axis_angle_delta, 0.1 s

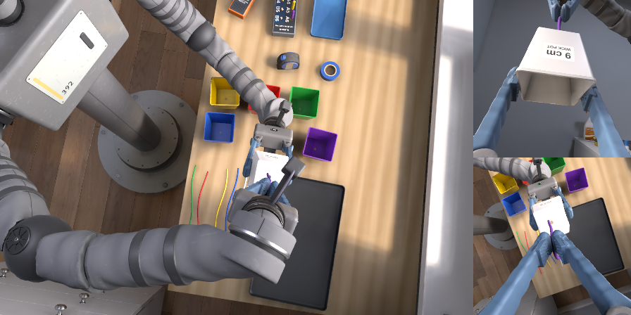R 609 -3 494, -9 38 -92, 97 22 0, 2. L 592 46 324, 29 -70 65, -92 -39 -1, 83. Camera 592 -81 1211, -9 13 -99, 83 56 0

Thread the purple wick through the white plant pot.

right gripper: 0.5
left position: 0.0 0.0 0.0; gripper: 7.4
